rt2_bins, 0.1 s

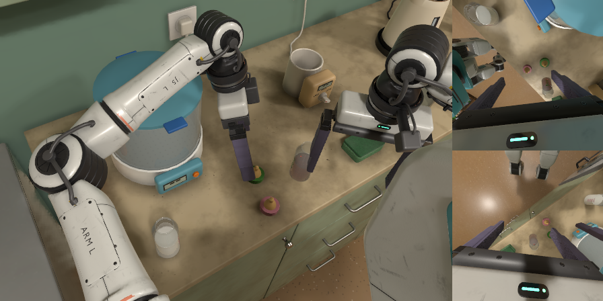R 439 33 251, 0 0 -100, 0 100 0, 128. L 487 227 188, -8 -28 -96, 96 25 -15, 128. Camera 15 193 809, 59 9 -80, 23 -97 6

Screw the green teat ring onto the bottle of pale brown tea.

0 128 128 128 128 128 128 0 133 124 128 139 127 138 0
